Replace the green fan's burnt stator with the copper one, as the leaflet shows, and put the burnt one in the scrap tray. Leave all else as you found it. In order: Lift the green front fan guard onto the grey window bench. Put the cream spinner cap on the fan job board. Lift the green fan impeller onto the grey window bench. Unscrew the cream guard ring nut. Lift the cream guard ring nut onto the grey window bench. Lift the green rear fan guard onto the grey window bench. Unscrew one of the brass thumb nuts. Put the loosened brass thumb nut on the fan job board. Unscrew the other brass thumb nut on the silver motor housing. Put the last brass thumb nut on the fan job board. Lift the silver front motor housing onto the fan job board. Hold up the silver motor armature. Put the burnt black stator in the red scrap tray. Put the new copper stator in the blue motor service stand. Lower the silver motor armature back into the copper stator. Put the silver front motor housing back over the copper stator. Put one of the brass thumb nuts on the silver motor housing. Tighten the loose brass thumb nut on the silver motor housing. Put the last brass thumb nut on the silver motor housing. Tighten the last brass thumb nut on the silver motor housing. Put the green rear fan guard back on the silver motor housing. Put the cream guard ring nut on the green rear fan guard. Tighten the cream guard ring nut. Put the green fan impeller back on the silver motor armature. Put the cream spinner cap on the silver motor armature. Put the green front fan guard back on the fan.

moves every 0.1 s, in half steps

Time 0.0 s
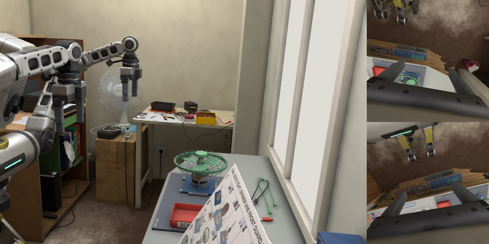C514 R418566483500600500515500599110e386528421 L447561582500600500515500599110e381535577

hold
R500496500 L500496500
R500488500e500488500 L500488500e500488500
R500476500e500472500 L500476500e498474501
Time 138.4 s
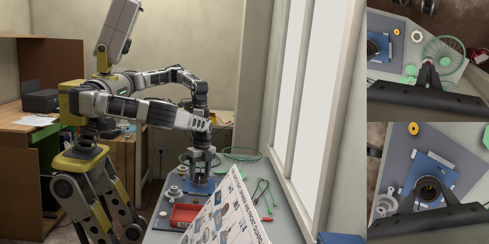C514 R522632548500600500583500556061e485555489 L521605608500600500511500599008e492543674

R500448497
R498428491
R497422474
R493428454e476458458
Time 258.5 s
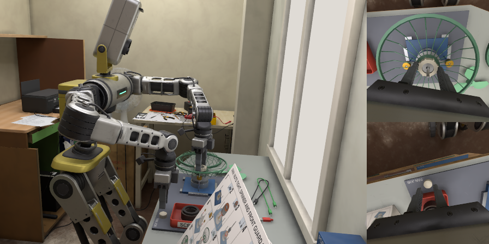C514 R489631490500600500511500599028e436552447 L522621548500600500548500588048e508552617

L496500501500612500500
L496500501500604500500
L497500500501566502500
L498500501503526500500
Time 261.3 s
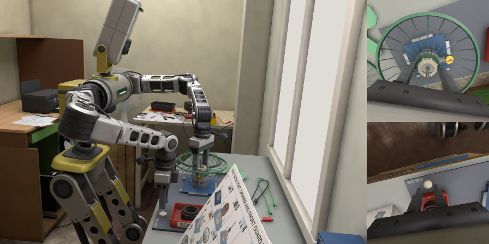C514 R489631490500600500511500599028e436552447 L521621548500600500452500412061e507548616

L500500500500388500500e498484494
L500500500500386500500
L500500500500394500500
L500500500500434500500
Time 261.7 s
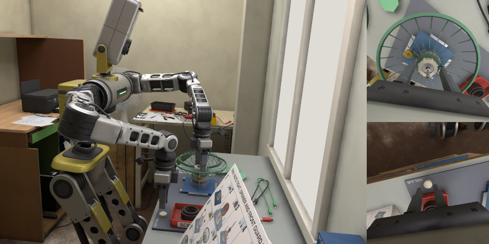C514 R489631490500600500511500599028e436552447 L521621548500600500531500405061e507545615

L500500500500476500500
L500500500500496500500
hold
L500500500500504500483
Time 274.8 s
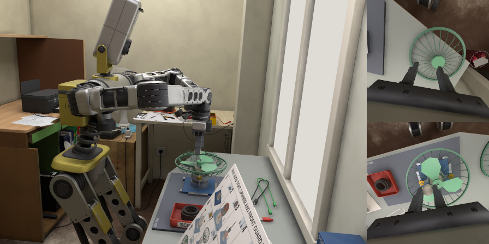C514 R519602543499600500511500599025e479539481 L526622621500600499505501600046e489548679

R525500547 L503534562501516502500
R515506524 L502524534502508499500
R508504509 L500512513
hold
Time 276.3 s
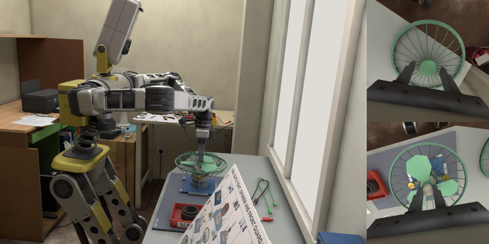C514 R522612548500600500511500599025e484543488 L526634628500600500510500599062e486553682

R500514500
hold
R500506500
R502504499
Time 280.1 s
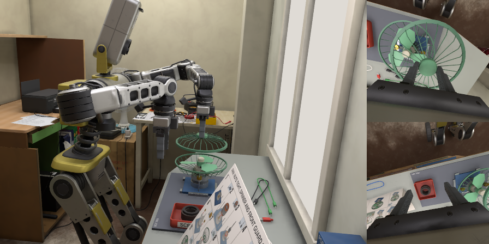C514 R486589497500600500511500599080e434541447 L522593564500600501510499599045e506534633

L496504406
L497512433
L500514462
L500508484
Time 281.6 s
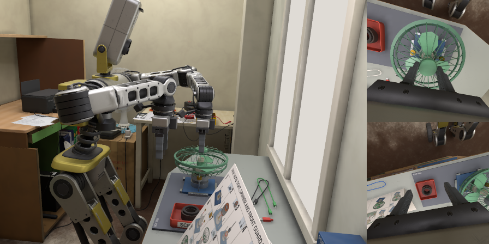C514 R486589496500600500511500599080e434542447 L522603548500600500510500599045e507540618

L500522500
L500520500
L499520498
L498520501
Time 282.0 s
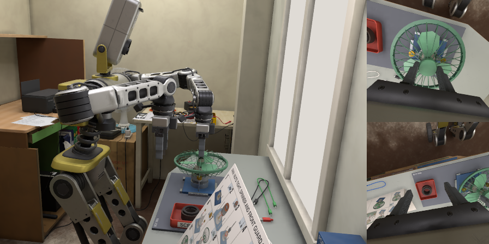C514 R486589496500600500511500599080e434542447 L522606548501600500510500599045e507542618

R500502500 L498528501
L498528501500500503500
hold
L498518501
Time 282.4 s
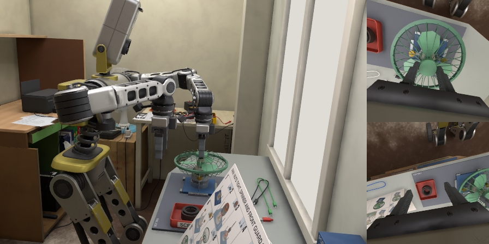C514 R486589496500600500511500599080e434542447 L522607548501600499510500599045e507542618

L498508501
L498500501
L498494501
L498492501
hold
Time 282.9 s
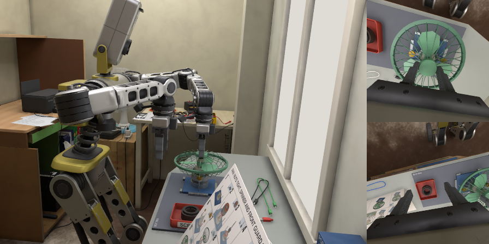C514 R486589496500600500511500599080e434542447 L522607548500600500510500599045e507542618

hold
L498498501500500500500
hold
hold
hold
L500498500
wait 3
L500500500500500500535
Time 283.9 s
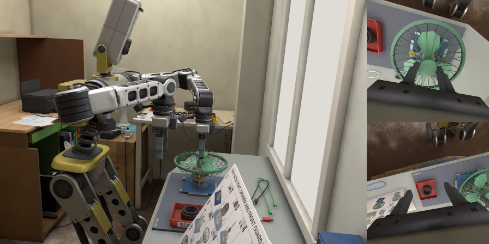C514 R486589496500600500511500599080e434542447 L522607548500600500510500599045e507542618

hold
hold
hold
L498496501
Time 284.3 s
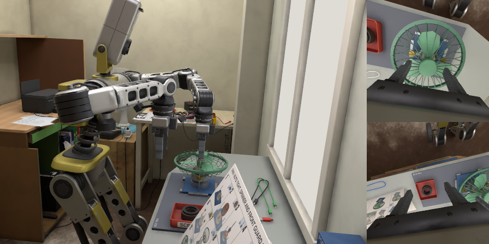C514 R486589496500600500511500599080e434542447 L522606548500600500510500599080e507542618

L497478505
L493462513
L486462534
L478468559
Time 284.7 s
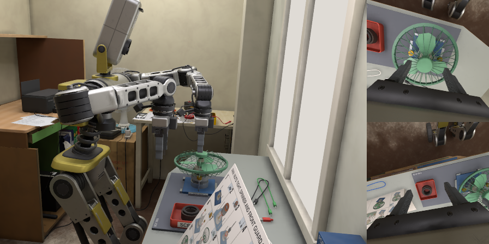C514 R486589496500600500511500599080e434542447 L520600551500600500510500599080e507539622

L469472582501500502500
L463474597
L461476604
L459476605
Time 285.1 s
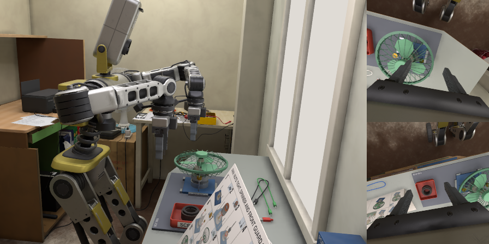C514 R486589496500600500511500599080e434542447 L513595571500600500510500599080e505535643

L458480606e465488606
L459482608e455490606
L461484604
L463486594
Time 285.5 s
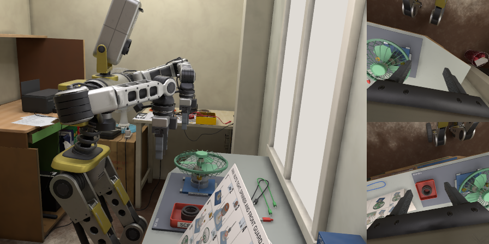C514 R486589496500600500511500599080e434542447 L504590593500600499510501599080e496533665

L471488575
L480492555
L490496529
hold
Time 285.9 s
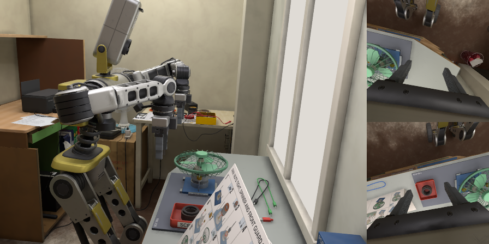C514 R486589496500600500511500599080e434542447 L500589605500600500510500599080e488535677

hold
hold
hold
hold
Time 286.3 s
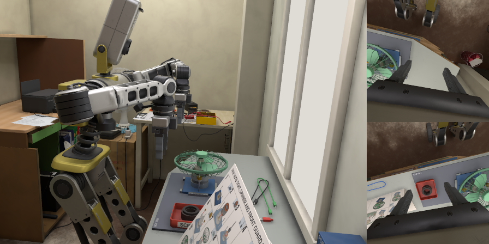C514 R486589496500600500511500599080e434542447 L500589605500600500510500599080e488535677

hold
hold
hold
hold
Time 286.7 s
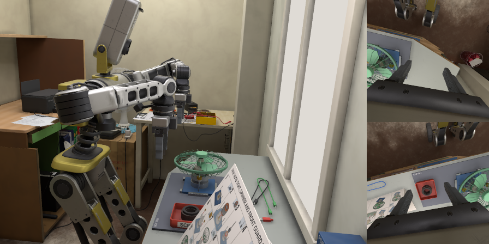C514 R486589496500600500511500599080e434542447 L500589605500600500510500599080e488535676

hold
hold
hold
hold
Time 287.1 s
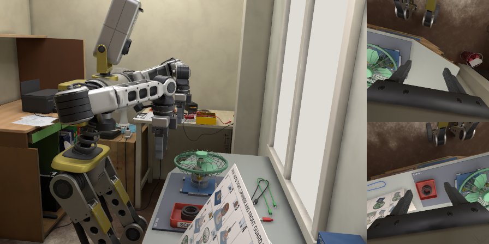C514 R486589496500600500511500599080e434542447 L500589605500600500510500599080e488535676

done
